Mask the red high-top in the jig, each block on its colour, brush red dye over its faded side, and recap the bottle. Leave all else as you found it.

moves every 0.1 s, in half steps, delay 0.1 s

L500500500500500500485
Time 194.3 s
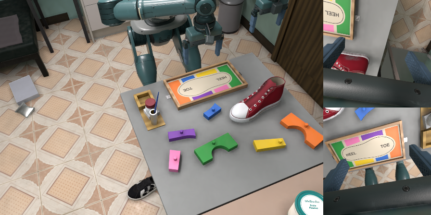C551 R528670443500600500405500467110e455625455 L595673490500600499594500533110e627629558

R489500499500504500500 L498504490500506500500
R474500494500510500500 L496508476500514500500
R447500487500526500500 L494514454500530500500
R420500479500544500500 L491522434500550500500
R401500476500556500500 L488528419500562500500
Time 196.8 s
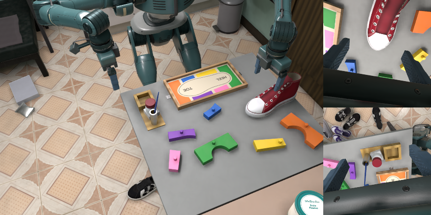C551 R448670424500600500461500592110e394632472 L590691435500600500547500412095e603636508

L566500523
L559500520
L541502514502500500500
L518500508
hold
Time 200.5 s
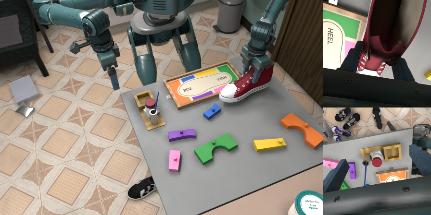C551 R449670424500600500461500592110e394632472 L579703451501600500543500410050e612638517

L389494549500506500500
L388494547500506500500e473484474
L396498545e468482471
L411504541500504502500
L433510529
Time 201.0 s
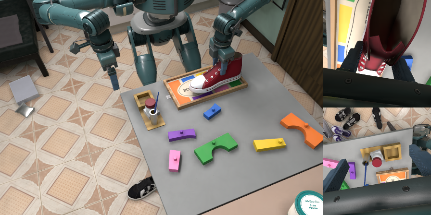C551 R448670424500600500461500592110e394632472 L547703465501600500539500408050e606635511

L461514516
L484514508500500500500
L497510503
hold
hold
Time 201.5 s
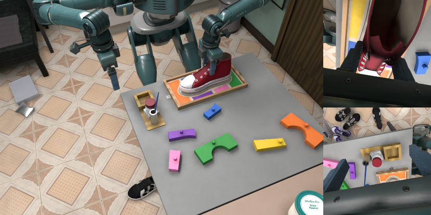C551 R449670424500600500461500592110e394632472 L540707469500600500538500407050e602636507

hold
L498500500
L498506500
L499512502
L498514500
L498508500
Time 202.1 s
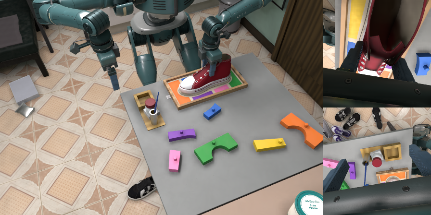C551 R448670424500600500461500592110e394632472 L539709469500600500538500408050e602637507

L500502500
L500502500498500500500
hold
L500496500500500500500
hold
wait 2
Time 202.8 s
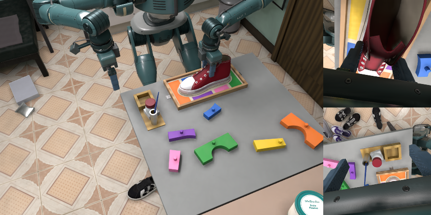C551 R448670424500600500461500592110e394632472 L539710469500600501538501407050e602638507

L500500500500500500527
hold
hold
hold
hold
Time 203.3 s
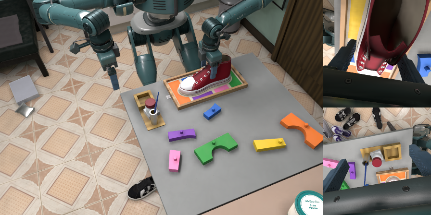C551 R448670424500600500461500592110e394632472 L539709469500600500538500407073e602638507

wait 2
L500490500498500500500
L500474500
L500444500
L500420500
L500422500
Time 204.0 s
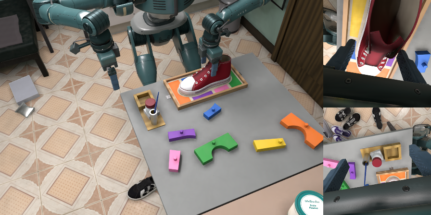C551 R448670424500600500461500592110e394632472 L539703469500600500538500407077e602635508

L500442502e498468509
L500468500
hold
hold
hold
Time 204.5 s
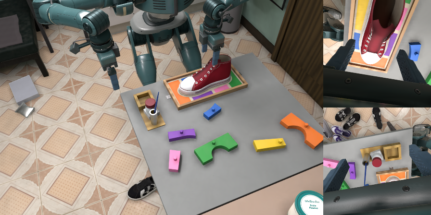C551 R448670424500600500461500592110e394631472 L539690469500600500538500407077e602629510

hold
B502501494
B505503483
B509506468
B514508455
B518509443
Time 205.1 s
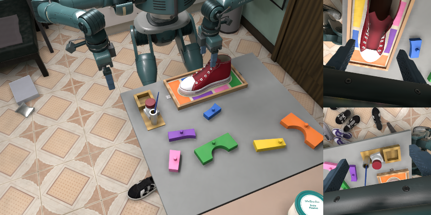C551 R444670425500600500465500594110e391631476 L537690465500600500533500406077e601629503

B520510435
B521511430
B521512428
B522512427
B521511432
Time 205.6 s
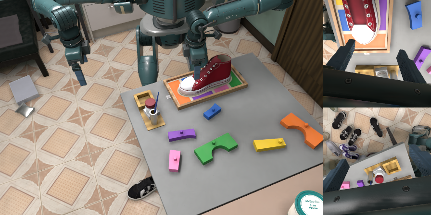C551 R421670432500600500489500599110e383631495 L521690449500600500509500400077e593629470

B519509439
B515508449
B512506460
B507504475
B503502490
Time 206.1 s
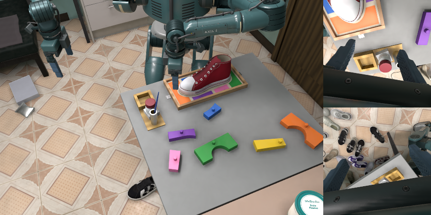C551 R403670443500600500511500599110e379631513 L504690438500600500488500401077e579629443

hold
hold
hold
hold
L500506485500498502460
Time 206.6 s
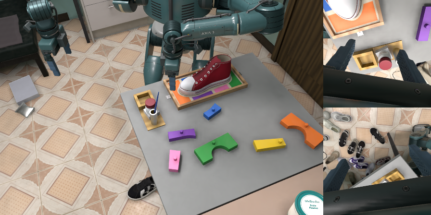C551 R402670444500600500512500599110e379631514 L503690438500600500486500401077e578629441

L499512465499496504460
L499522438498490509460
L499532414497486513466
L499538399498482517500e511534495
L499540391497480519500e505532495
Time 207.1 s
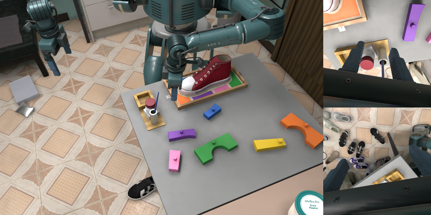C551 R402670444500600500512500599110e379631514 L503695425493600499493498400046e580634440

L499540389497480519500
L499540389499480521500
L497538389499480521500
L496540387499480519500
L498538393498482517500
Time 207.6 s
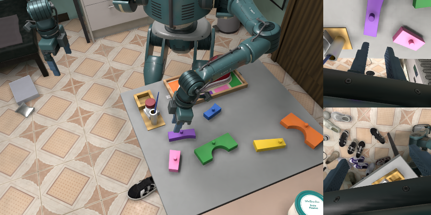C551 R402670444500600500512500599110e379631514 L502706392474597495514498401030e578645438

L499534405500488515500e447532493
L498524428500492508500e443522494
L497514455
L499508480
L498500492499500502500
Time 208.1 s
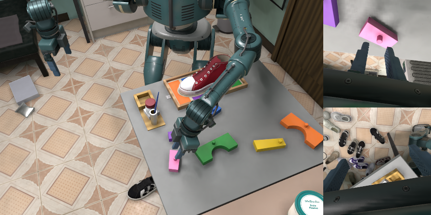C551 R402670444500600500512500599110e379632514 L502714373467594493522500402030e565654437

hold
hold
L500510498500498498500
L498520499
L496530499500498500500
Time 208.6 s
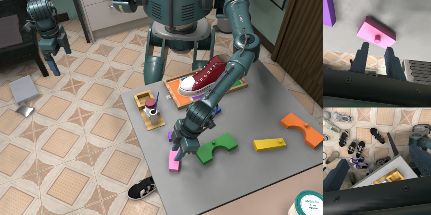C551 R402670444500600500512500599110e379632514 L502715372467594492523500403030e564655437

L496532501
L498526500
L500516500
L500508500
hold
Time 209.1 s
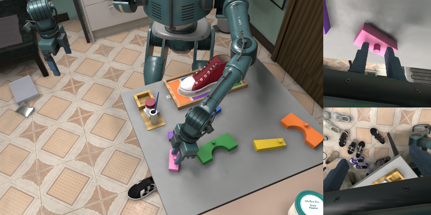C551 R402670444500600500512500599110e379632514 L501721372467594492523500403030e563658437

hold
hold
L500500500500500500470
hold
hold
hold
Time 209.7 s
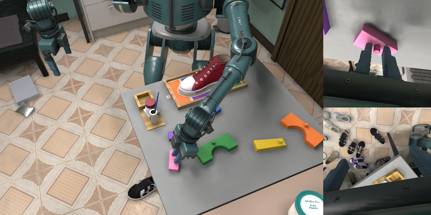C551 R402670444500600500512500599110e379632514 L501721372467594492523500403015e562659437

hold
hold
L502494501
L506484507
L516468521500506498500
L529450542500514498500
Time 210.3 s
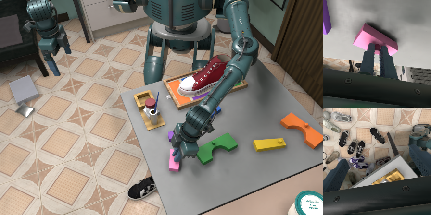C551 R402670444500600500512500599110e379632514 L502721372467594492523500403011e564658437

L543442563500522498500e591456508
L556446583501532496500
L566464597503540495500
L572482603503544497500
L574494605501546498500e595494540
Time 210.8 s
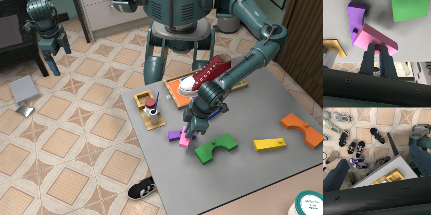C551 R402670444500600500512500599110e379632514 L514707391469595499500499400011e588649441

L575498607501546498500e588494546
L575500609504546499500e586498552
L575502607504546501500e581504558
L575500607505546503500e575506561
L575500609505546503500e571506569
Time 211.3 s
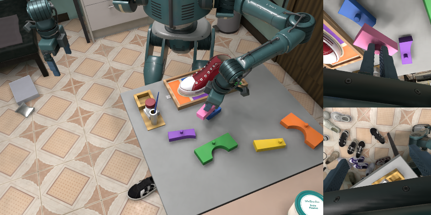C551 R402670444500600500512500599110e379632514 L535707420473595512458499409011e612648454

L573502607503542503500e567502576
L570506606503536505500
L557508595505526503500
L539514581502514501500
L519516557
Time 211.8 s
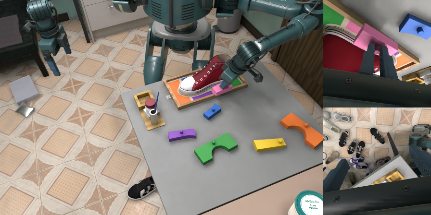C551 R402670444500600500512500599110e379632514 L553708448476594523430499428011e630650475

L505514534502502500500
L498510517
hold
hold
hold
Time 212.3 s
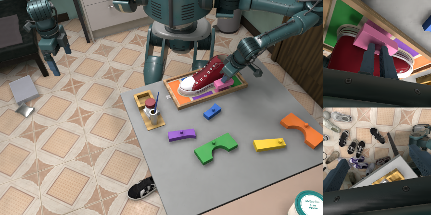C551 R402670444500600500512500599110e379631514 L555711457476594524428500430011e633651480

L498506500499500502500
L496514501497502503500
L495516503
L497516505
L499518502
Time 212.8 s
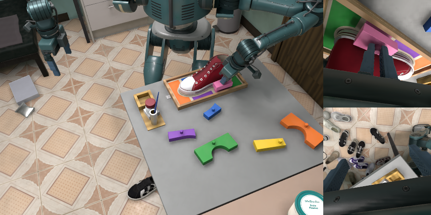C551 R402670444500600500512500599110e379632514 L554714457475594523428498431011e633651480

L500518500
L500518500
L500518500
L500512500
hold
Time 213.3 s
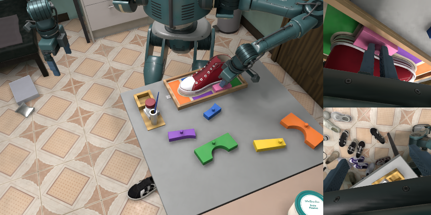C551 R402670444500600500512500599110e379632514 L554719458475594523428498431011e633653480

hold
L500502500500500500519
hold
L500500500
hold
